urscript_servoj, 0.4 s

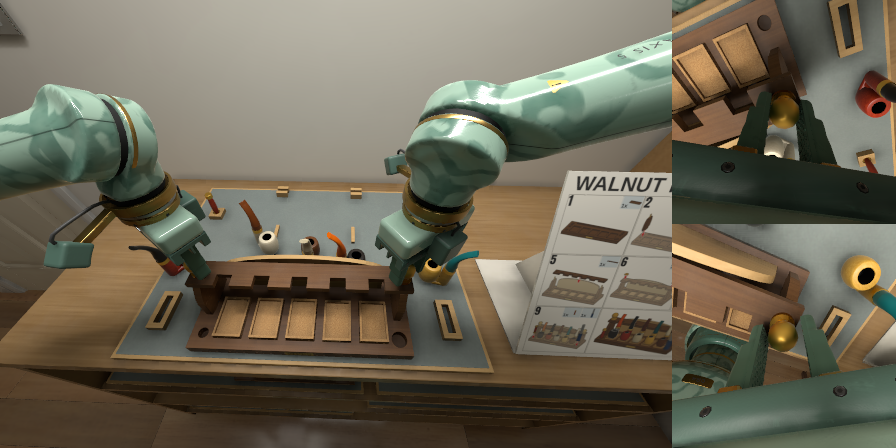R joints 137 28 -117 124 -91 79 -153, 402 -97 138, 0 0 -100, 57 -82 0, 32. L joints 102 58 -80 131 137 -121 -100, 402 227 134, 0 0 -100, 56 83 0, 25. Torso joints 222. Base. Camera 198 2 455, 68 2 -73, 3 -100 0
servoj([2.3987, 0.4820, -2.0386, 2.1630, -1.5890, 1.3712, -2.6630]) # right
rq_move(180) # right
servoj([1.7857, 1.0168, -1.3889, 2.2864, 2.3942, -2.1032, -1.7471]) # left
rq_move(197) # left
set_torso([0.222])
set_base([0.000, 0.000, 0.0000])

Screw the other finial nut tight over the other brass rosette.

servoj([2.4125, 0.4713, -2.0530, 2.1592, -1.5742, 1.3617, -2.8414]) # right
servoj([1.7531, 1.0134, -1.3569, 2.2897, 2.3980, -2.1271, -1.9103]) # left
rq_move(254) # left
